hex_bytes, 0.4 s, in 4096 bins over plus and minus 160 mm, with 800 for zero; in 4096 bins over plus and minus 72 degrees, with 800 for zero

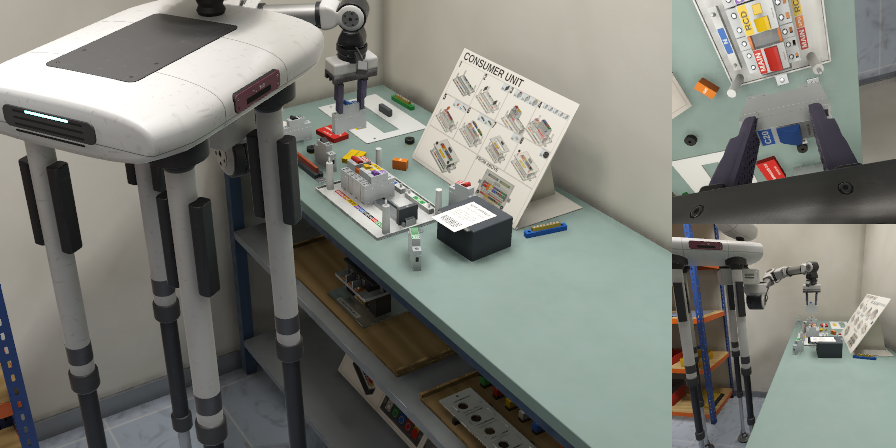R 9 867 2053, -5 100 8, -88 0 -47, 44. Base. Camera 1077, -1 50 87, 100 3 0

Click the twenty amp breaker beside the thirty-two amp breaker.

CE977D8648047FC7DAAE3800800800
